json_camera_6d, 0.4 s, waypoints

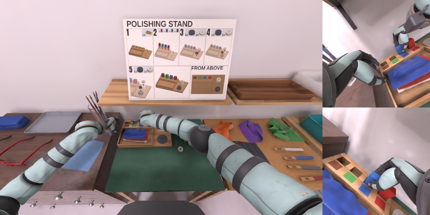R -135 88 738, -25 62 74, -11 -78 62, 14, tips 13 24 104, 16 51 106, 3 51 105. L -252 117 636, 27 56 78, 5 80 -59, 37, tips 13 -15 105, 18 -64 105, 3 -64 106. Base. Head 0 37. Camera 641, 0 -72 -70
{"right": {"position": [-0.135, 0.088, 0.738], "rotation": [-0.962, -0.073, -0.261, -0.109, -0.777, 0.619], "gripper": 0.014, "thumb": [0.013, 0.024, 0.104], "index": [0.016, 0.051, 0.106], "middle": [0.003, 0.051, 0.105]}, "left": {"position": [-0.252, 0.117, 0.636], "rotation": [0.961, -0.203, -0.186, 0.054, 0.803, -0.594], "gripper": 0.037, "thumb": [0.013, -0.015, 0.105], "index": [0.018, -0.064, 0.105], "middle": [0.003, -0.064, 0.106]}, "base": [0.000, 0.000, 0.000], "head": [-0.002, 0.650]}

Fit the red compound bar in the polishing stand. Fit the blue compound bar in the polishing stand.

{"right": {"position": [-0.134, 0.088, 0.738], "rotation": [-0.963, -0.073, -0.261, -0.109, -0.778, 0.619], "gripper": 0.014, "thumb": [0.013, 0.023, 0.104], "index": [0.016, 0.051, 0.106], "middle": [0.003, 0.052, 0.105]}, "left": {"position": [-0.252, 0.117, 0.636], "rotation": [0.961, -0.203, -0.186, 0.054, 0.803, -0.594], "gripper": 0.037, "thumb": [0.012, -0.015, 0.105], "index": [0.018, -0.064, 0.105], "middle": [0.003, -0.064, 0.106]}, "base": [0.000, 0.000, 0.000], "head": [-0.002, 0.650]}
